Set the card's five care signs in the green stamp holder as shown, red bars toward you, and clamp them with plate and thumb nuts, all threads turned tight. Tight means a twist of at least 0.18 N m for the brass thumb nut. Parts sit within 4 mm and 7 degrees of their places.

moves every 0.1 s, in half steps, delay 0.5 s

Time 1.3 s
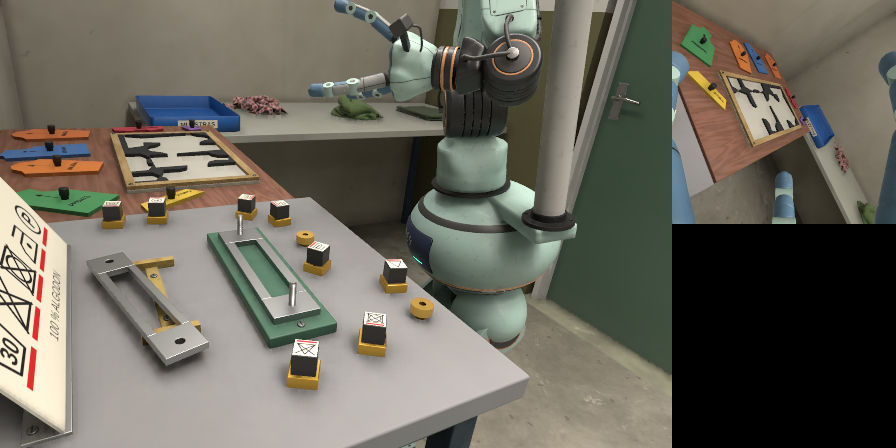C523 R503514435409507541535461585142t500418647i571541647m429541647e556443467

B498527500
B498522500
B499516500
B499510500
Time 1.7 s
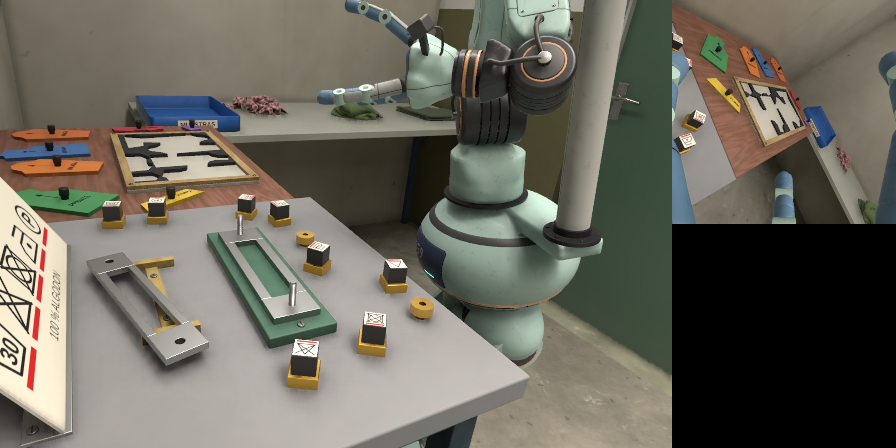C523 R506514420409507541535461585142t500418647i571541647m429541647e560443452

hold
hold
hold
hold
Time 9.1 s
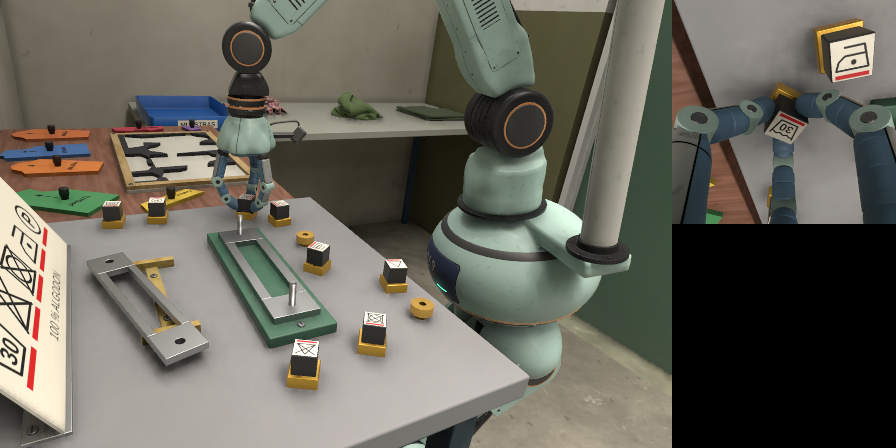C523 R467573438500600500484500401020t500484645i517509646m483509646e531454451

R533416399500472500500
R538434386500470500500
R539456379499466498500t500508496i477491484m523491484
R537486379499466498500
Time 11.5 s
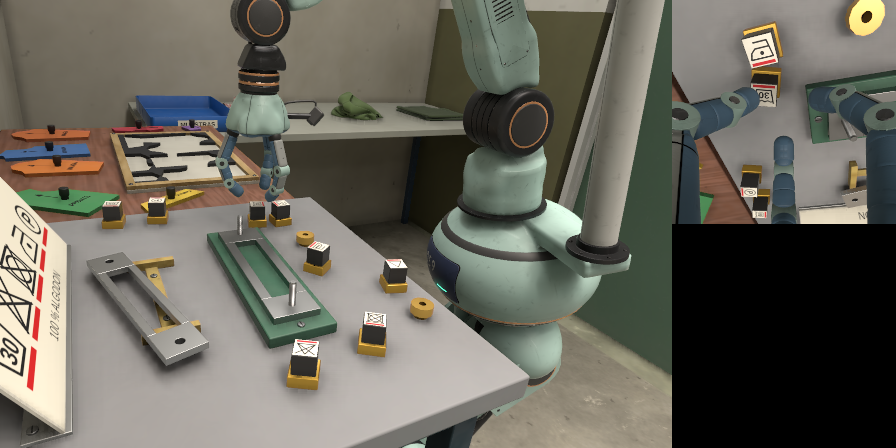C523 R473563428500600500475500403044t500470647i526515647m474515647e540449450

hold
hold
R500506500
R500516500
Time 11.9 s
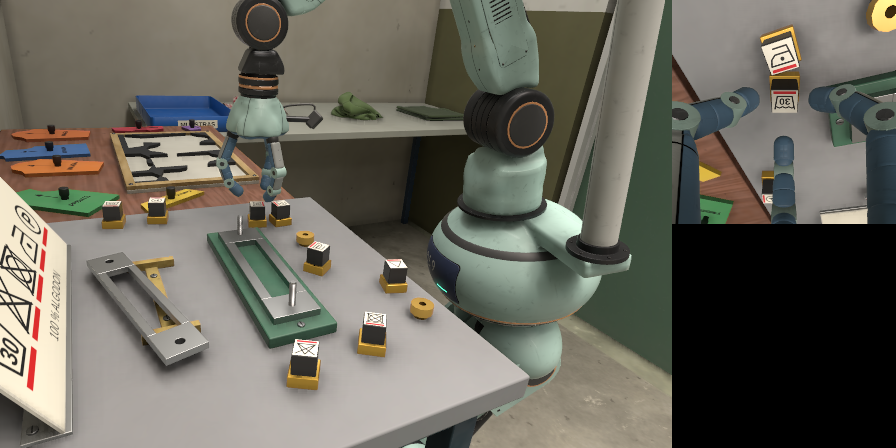C523 R473564431500600500470500405044t500470647i526515647m474515647e539449451

R498532501
R500542500
R500536500
R500518500
R500508500
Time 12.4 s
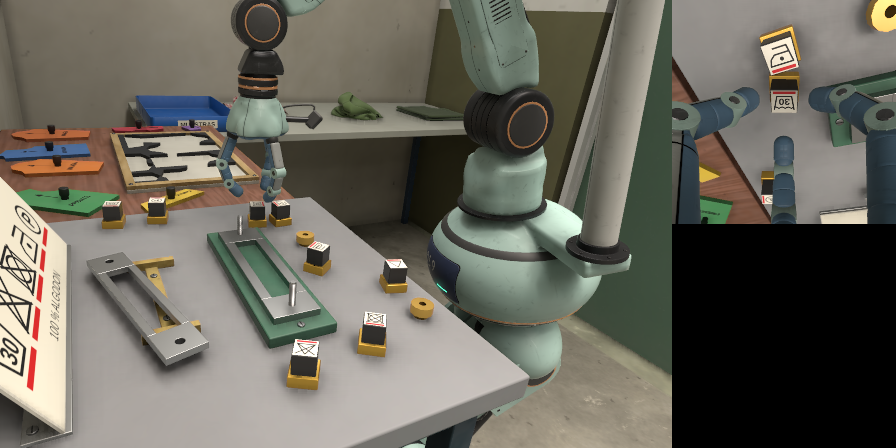C523 R473564431500600500470500405044t500470647i526515647m474515647e539450451

R500502500498500501500
hold
R500500500
Rt500506500i495497500m504498500
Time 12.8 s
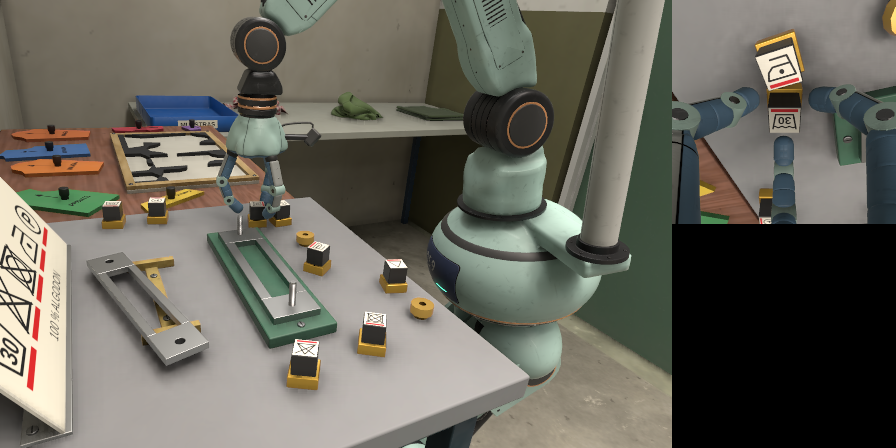C523 R472571431500600500470500405044t500470647i526515647m474515647e535452449

hold
Rt500506500m504498500
Rt500506500i495497500m504498500
Rt500505500i495497500m504498500
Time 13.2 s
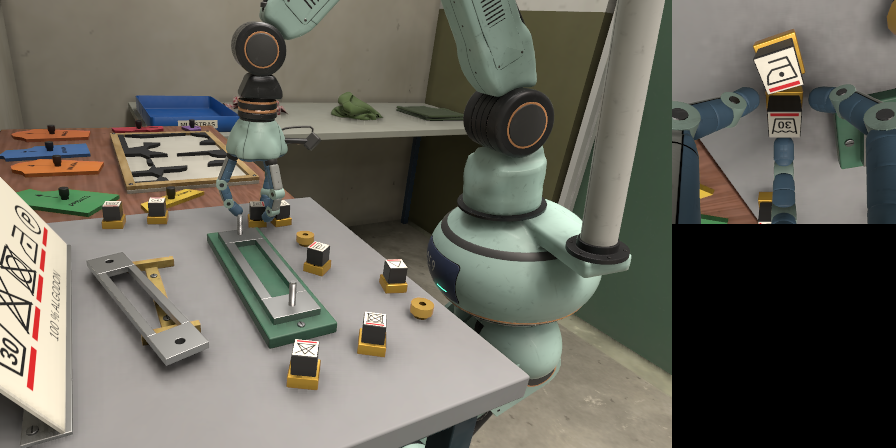C523 R472572431500600499470500405044t500470647i526515647m474515647e534452449

Rt500506500i495497500m504498500
Rt500500499i500500499m504497500
Rm504497500
Rt500499499m504497500
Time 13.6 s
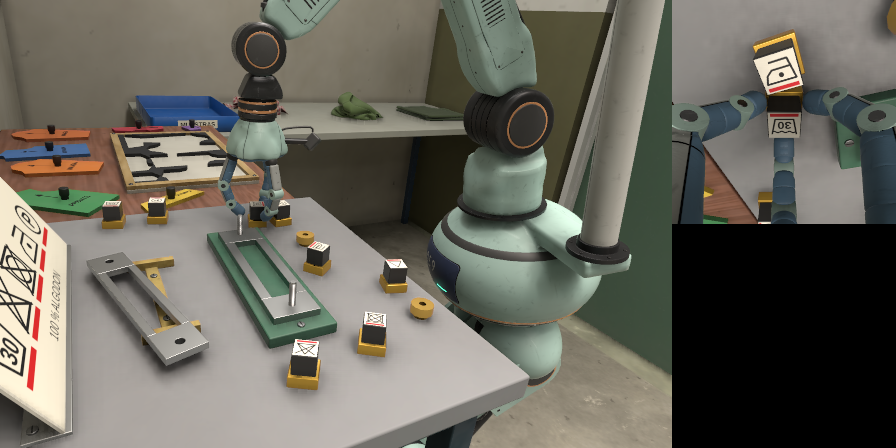C523 R472572431500600499470500405033t500477647i521512647m478513647e534452449

Ri500499500m505498500
Rt500504499i495497498m505498498
Rt500511495i486492493m513493492
Rt500517492i478487488m520488487
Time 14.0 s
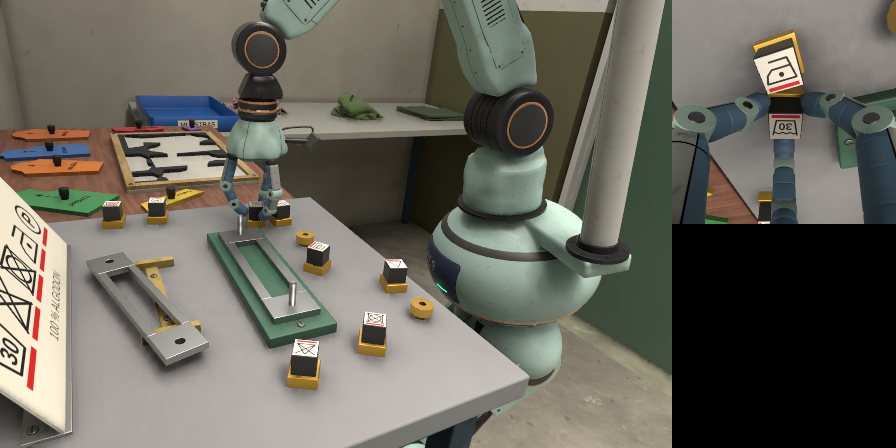C523 R472572431500600499470500405027t500479647i519512647m482510647e534452449

Rt500518491i478487487m521488486
hold
Rm519489487
hold
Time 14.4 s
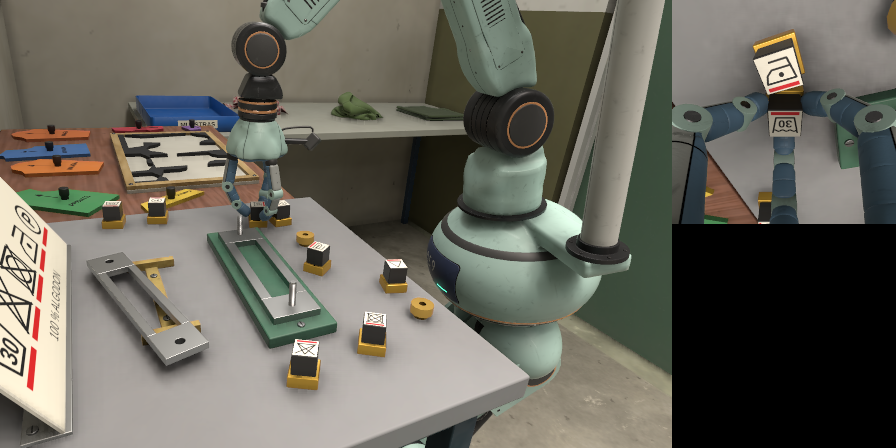C523 R472572431500600499470500405024t500479646i519511646m486508647e534452449

hold
R500492500
R500480500
R500458496500498500500
R503440488
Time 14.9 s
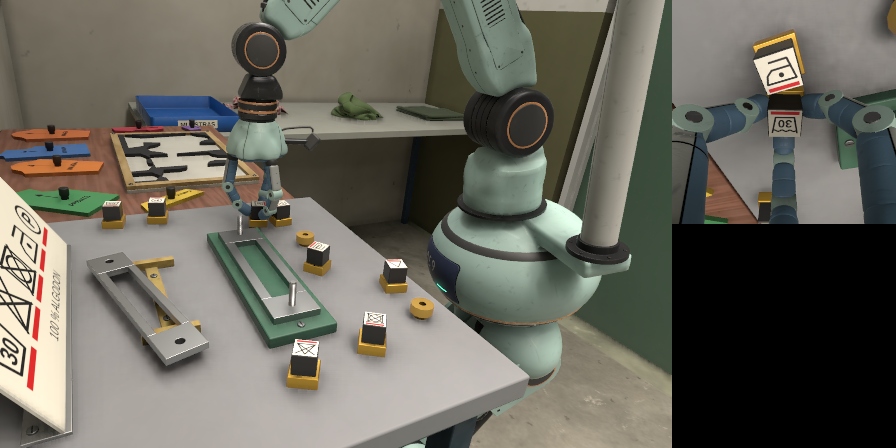C523 R472573431500600499470500405021t500481646i518511646m487507645e534452449

R511442465500496500500t500520490i476485485m522488485
R517454438500492500500t500522488i473483482m524486482
R524476409502490499500t500524486i471482479m527485479
R530492387500486500500
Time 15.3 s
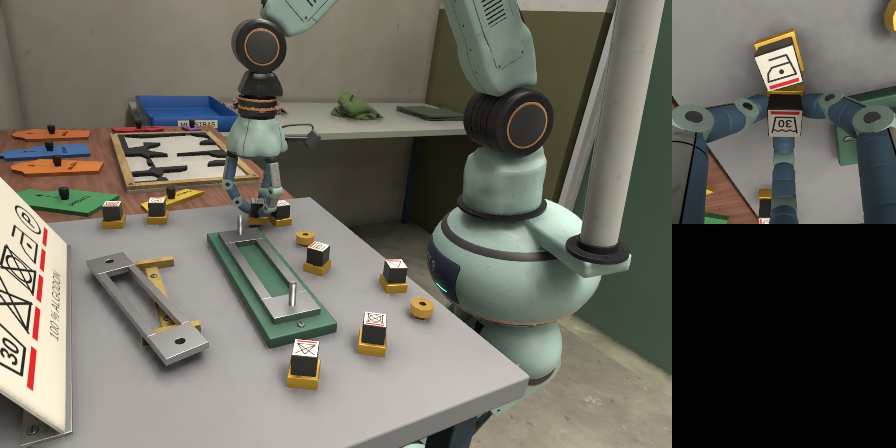C523 R472571431500600499470499405020t500481646i518511646m487507645e535452450

R533498375500484500500m527485480
R534500376499486498500i471481479m526485480
R534508376497486499500
R533516379497486499500
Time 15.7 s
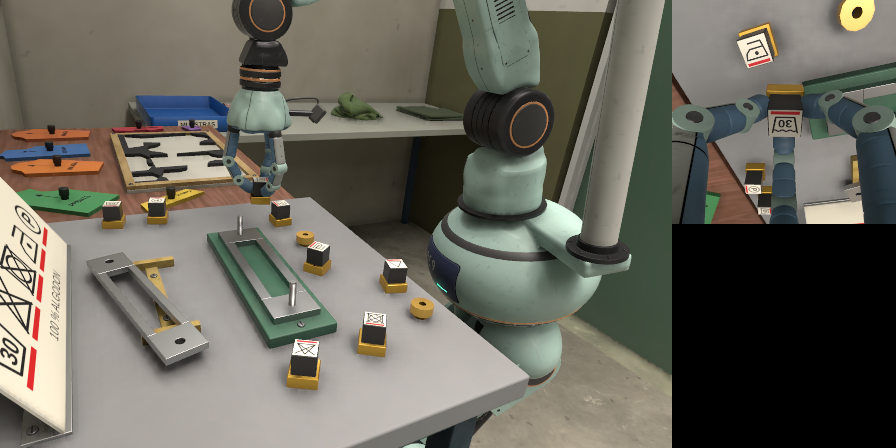C523 R474559423500600500474500404020t500481646i517511646m488507645e541448449

R527526392498488501500
R523532412498490501500
R514524446497492499500
R508510473
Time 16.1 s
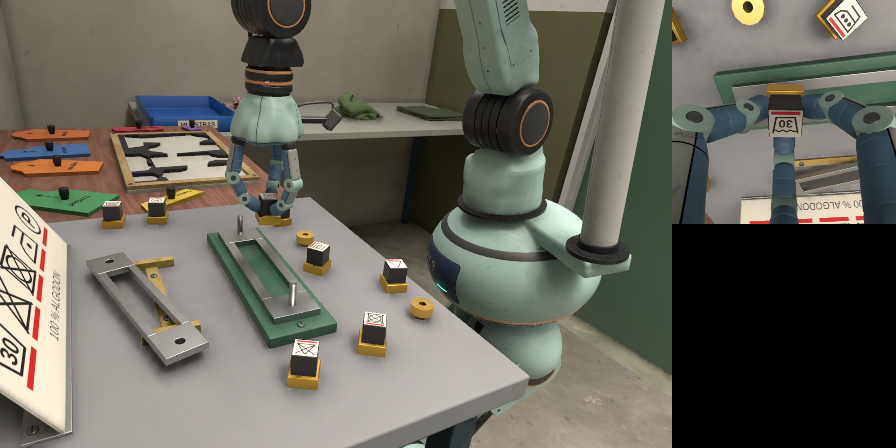C523 R481558398500600501484501401020t500482645i517511645m488507645e541450441

R503502492
hold
hold
hold
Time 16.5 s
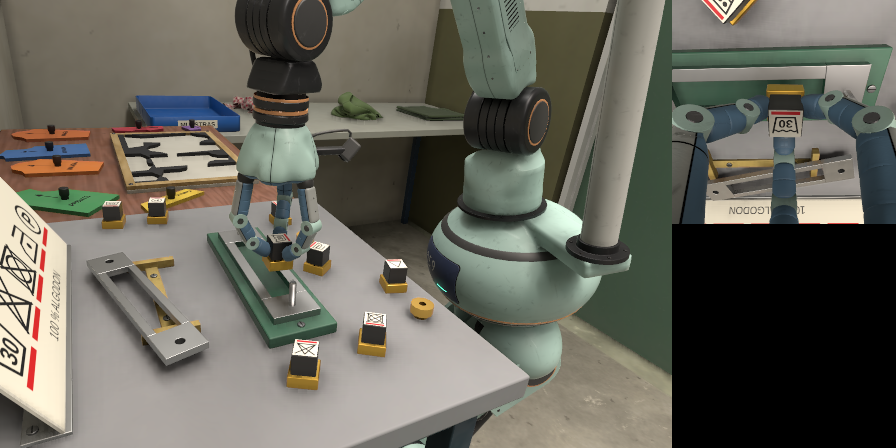C523 R487563375500600500493500400020t500482645i517511645m488507645e538456429

hold
hold
R498502501501498497500
R497506499502498495500
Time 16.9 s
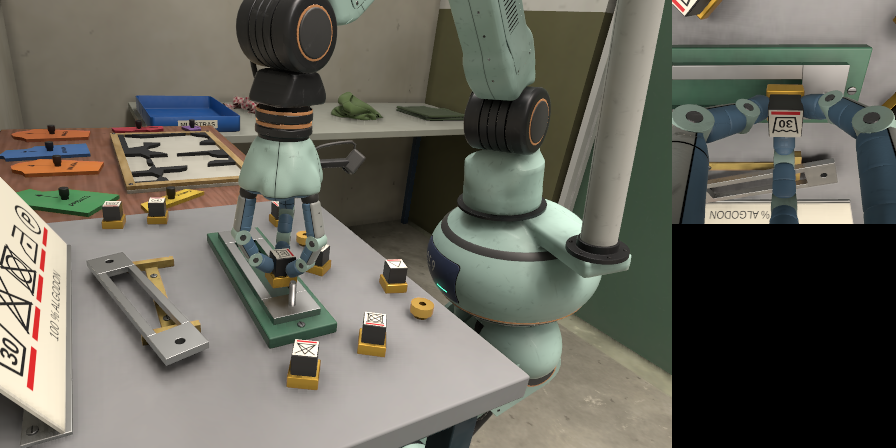C523 R488564371500600499495499400020t500482645i517511645m488507645e537457427

R496510500502498495500
R496510502503498497500i472480478m526485481
R498510501
R500510500
R502510499
R502510499
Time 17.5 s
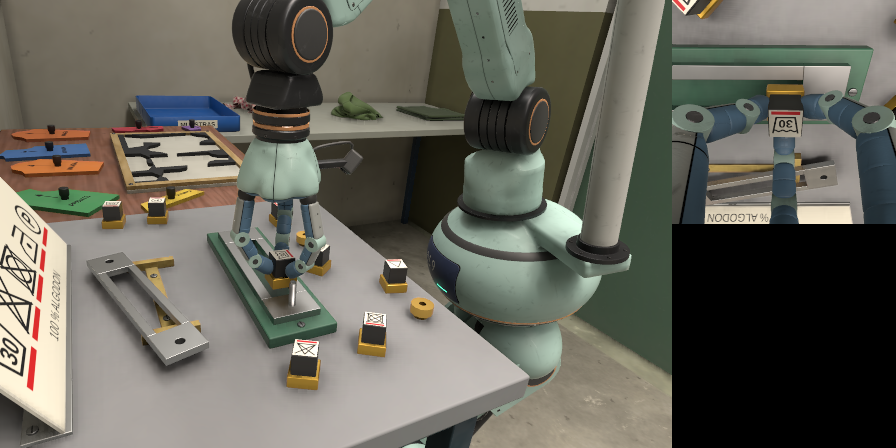C523 R488565371502600500496500400020t500482645i517511645m488507645e536458426

R500508500
R500504500
hold
hold
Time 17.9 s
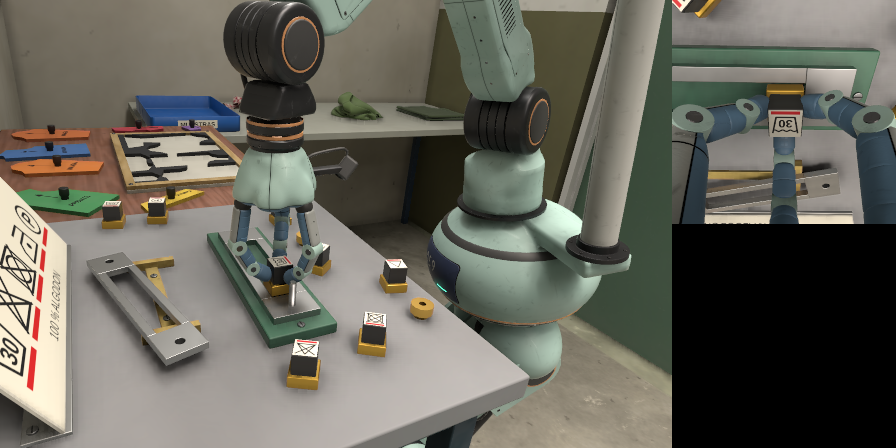C523 R487568371504600501496502400020t500481645i518511645m488507645e534460425

Rt500513494i484489491m514492492
Rt500499500i499500500m501500500
Rt500498500i502501500m498501500
Rt500496500i503502500m497502500
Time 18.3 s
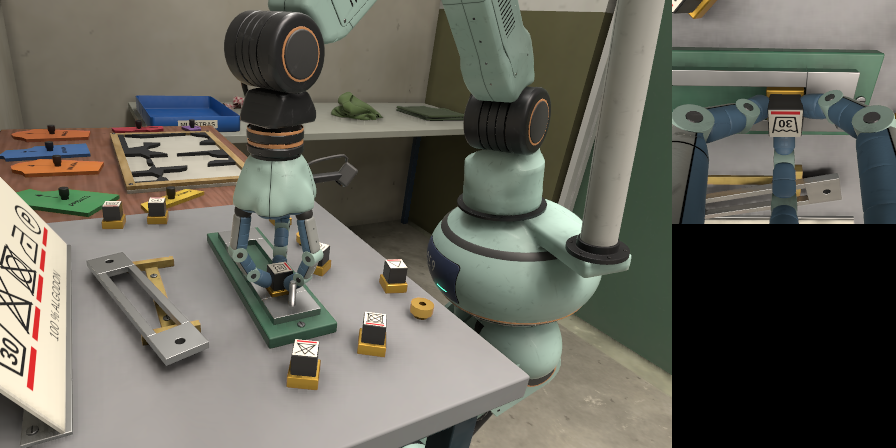C523 R487569371504600501496501400020t500481645i518511645m488507645e534460424

Rt500492500i507504500m489506500
Rt500490500i508504500m488507500
Rt500494501i504502501m491505501
hold
R499496498m498501501
R500490500
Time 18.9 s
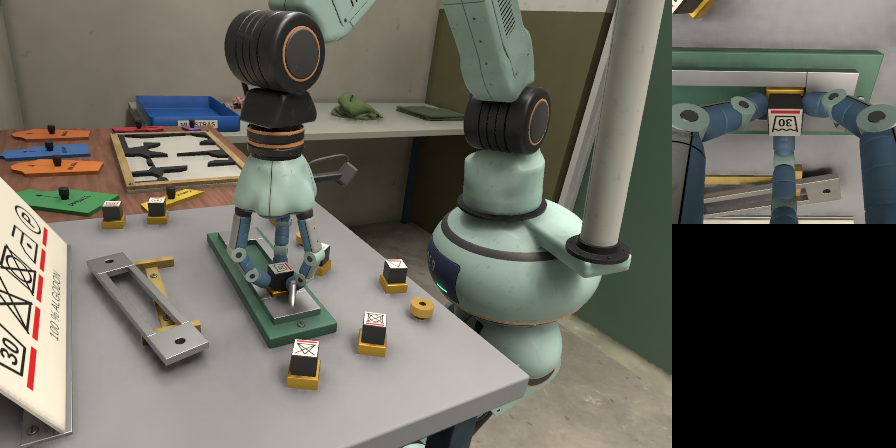C523 R487569371504600501496501400027t500477646i521513646m485509645e534460424

R502472499
R501448497
R505440482500508500500
R513448460500520500500
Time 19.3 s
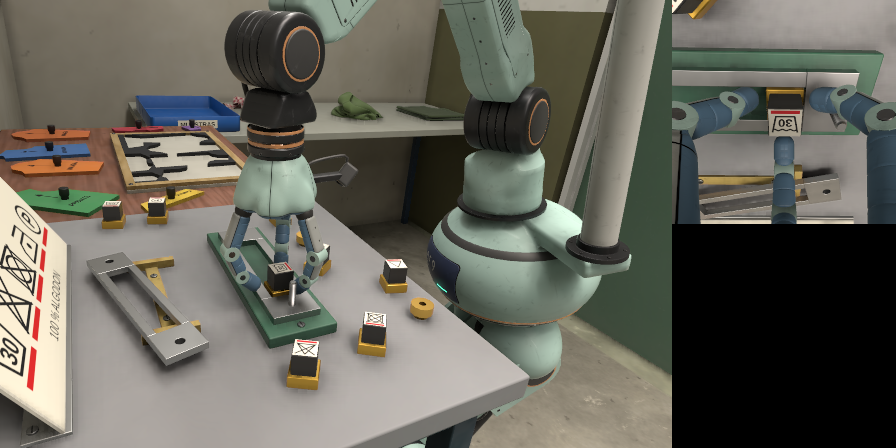C523 R487569371504600501496501400044t500470647i526515647m475515646e534460424

R524478429499536503500
R533518401500548504500
R536538393500552504500
R531534401499550503500
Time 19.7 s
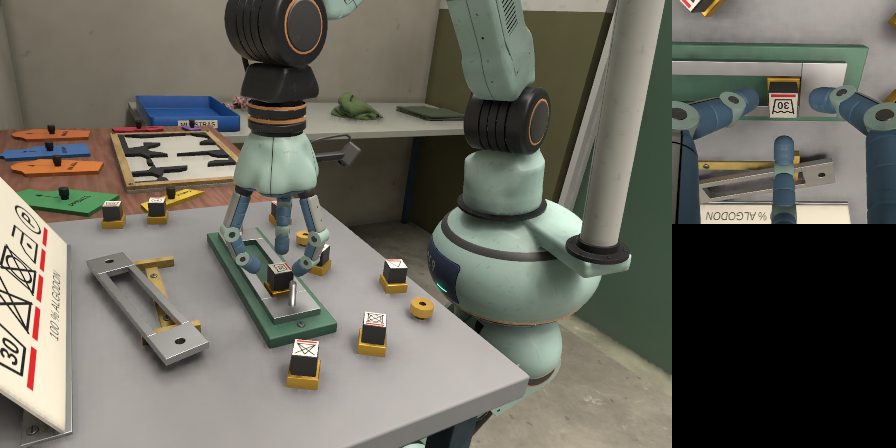C523 R488561370503600501496501400044t500470647i526515647m474515646e536458426

R527522425499538503500
R516510456499522503500
R505502482496510502500
hold
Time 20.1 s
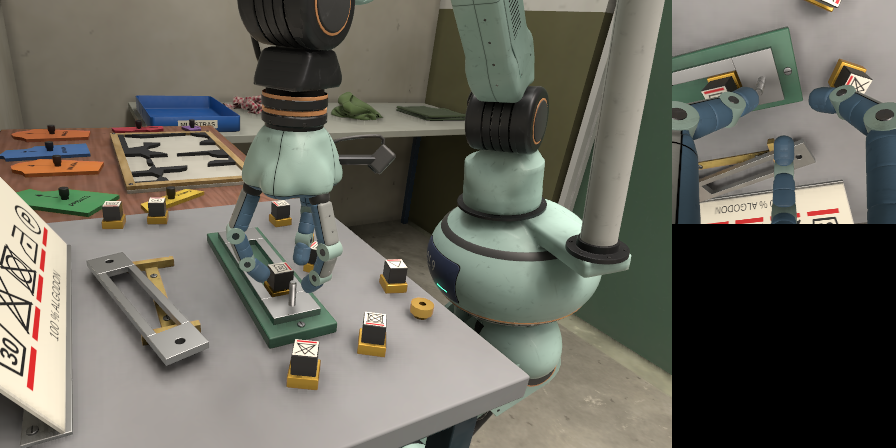C523 R493559353502600501468501405044t500470647i526515647m474515646e538461420

R500500500
hold
hold
hold
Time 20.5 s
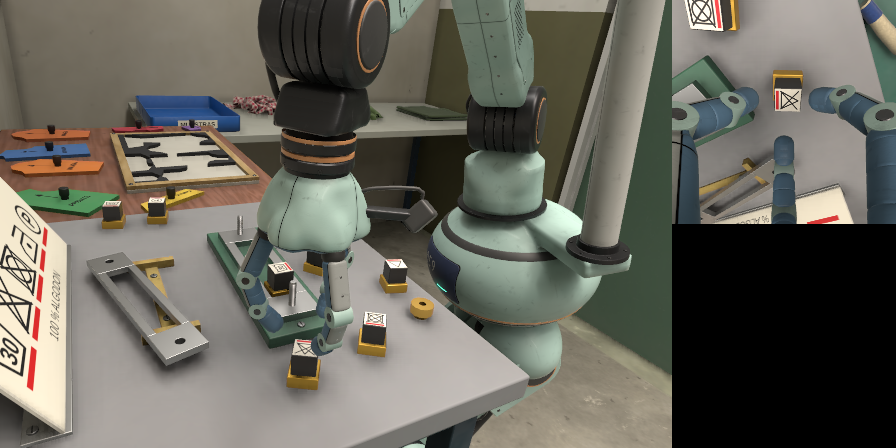C523 R498563340500600500446500416044t500470647i526515647m474515646e538468409

R498508501
R498518501
R500532500
R501542502
R501534502
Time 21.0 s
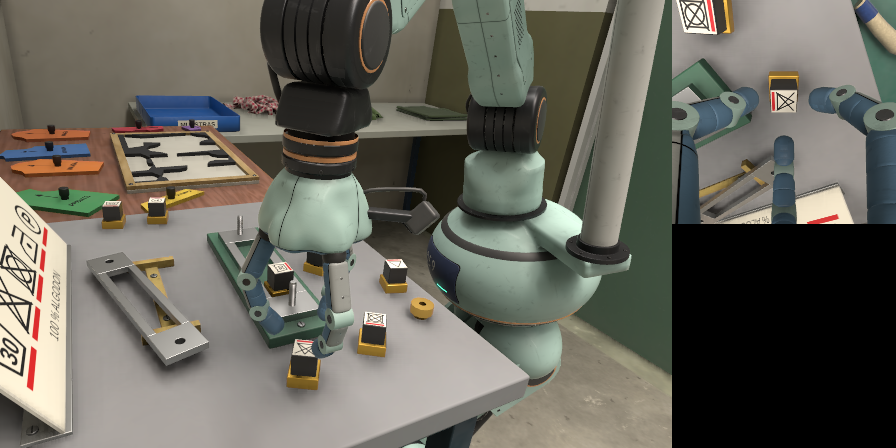C523 R498563339500600499445499416044t500470647i526515647m474515646e538468409

R500520500
hold
R500502500
hold
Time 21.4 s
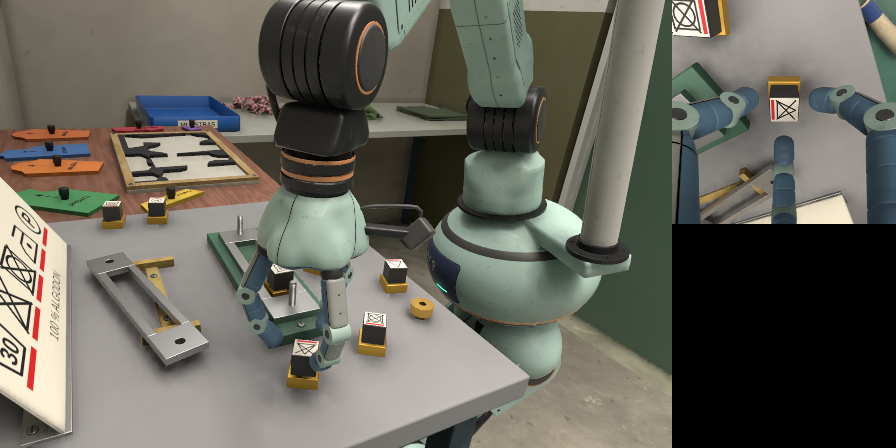C523 R498568339500600499445499416044t500470647i526515647m474515646e537469408

hold
Rt500505500i495497500m504498500
hold
Rt500505500i495497500m504498500
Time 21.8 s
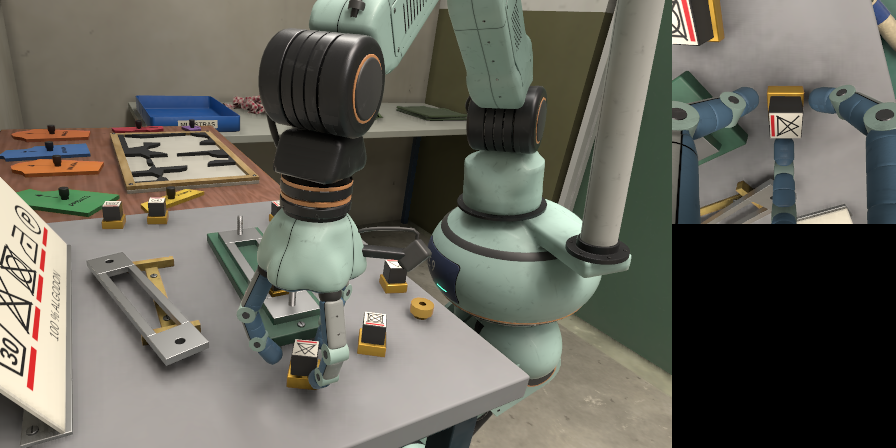C523 R498572340500600499445499416044t500470647i526515647m474515646e536471407

Rt500505500i495497500m504498500
Rt500505500i495497500m504498500
Rt500505500i495497500m504497500
Rt500501500i499499499m504497500
Rm504497500
Rt500502499i497497499m501500500
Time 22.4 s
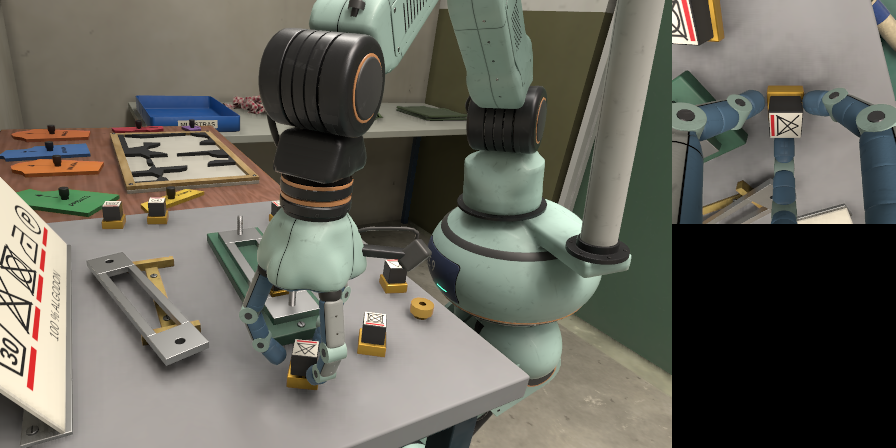C523 R498572340500600499445499416034t500475647i521512647m478513646e536471407

Rt500512495i485490493m511494494
Rt500521490i474484484m522487486
Rt500524487i471482480m526485482
hold
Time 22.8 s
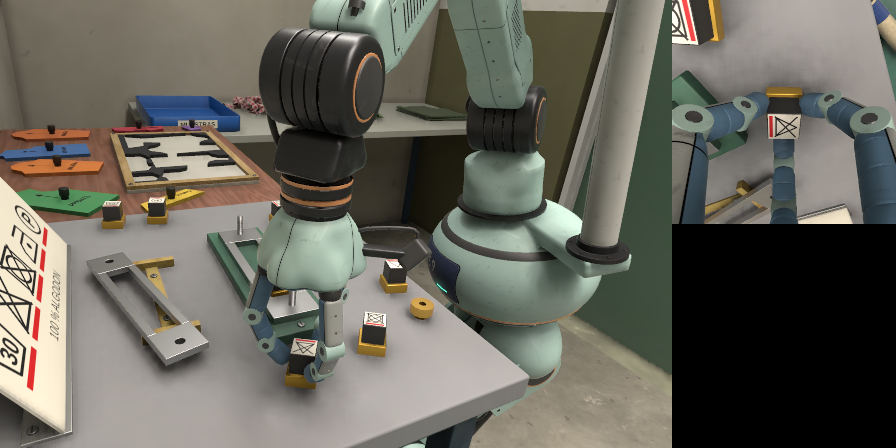C523 R498572340500600499445499416027t500478647i518512647m482510647e536470407

Rt500519491i477485485m520489488
hold
Ri477484485
hold
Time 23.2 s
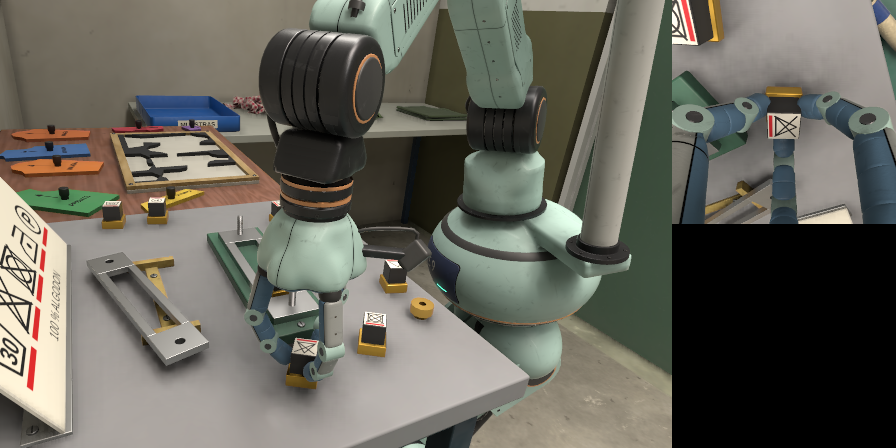C523 R498572340500600499445499416022t500480646i516511647m485509645e536471407

R500496500
R500488500
R498470505500504500500
R495446513500510500500
R489432535500526500500t500520490i476483484m521488487
R479430563502548499500t500523488i473481481m524486484
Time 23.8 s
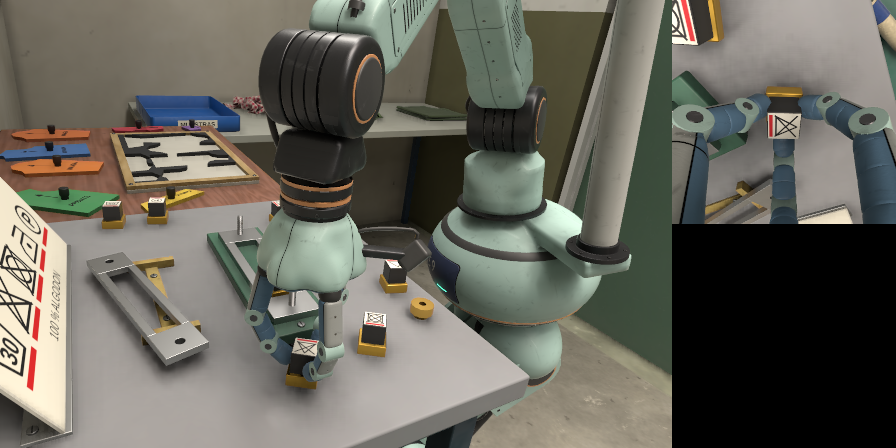C523 R498572340500600499445499416022t500480646i516511647m485509645e536471407

R469446590502568499500t500525486i471479478m527485481
R462468608502584499500t500526485i469479476m528484480
R461488611500586500500
R463496605500582500500
